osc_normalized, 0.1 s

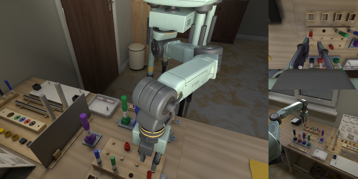R 796 246 895, -1 -1 -100, 21 -98 1, 26. Base. Camera 1020 357 1355, -64 -46 -62, -57 82 -2

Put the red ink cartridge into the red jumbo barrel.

[0.028, 0.025, -0.028, 0.000, 0.000, 0.000, 0.56, 0.000, 0.000, 0.000]
